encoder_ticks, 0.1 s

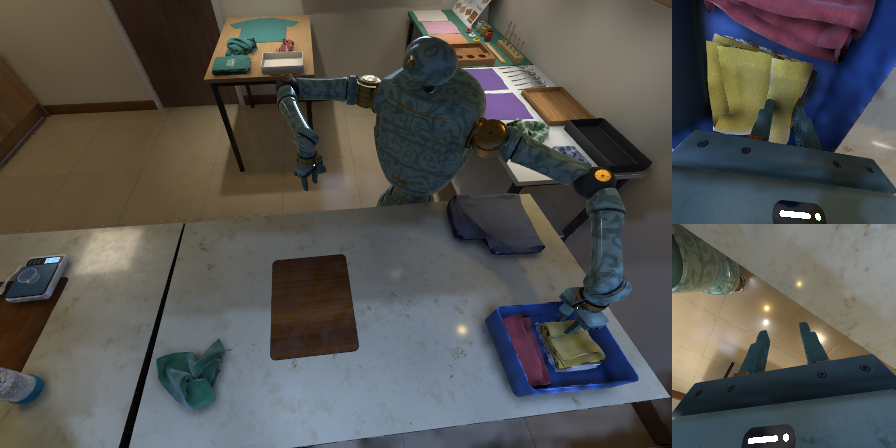R joints 109 55 -101 117 123 -101 2, 461 -243 149, 0 0 -100, 100 1 0, 43. L joints 63 93 -73 71 116 -71 -48, 374 710 66, 12 11 -99, -71 -69 -16, 28. Torso joints 241. Base. Camera 1054 366 981, -48 -39 -79, -62 78 -1
3293,2672,899,3377,3442,899,2072,43,2765,3108,1213,2861,3365,1240,1503,28,241,0,0,2048

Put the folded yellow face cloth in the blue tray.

3293,2672,899,3377,3442,899,2072,43,2759,3122,1207,2889,3359,1254,1513,48,241,0,0,2048
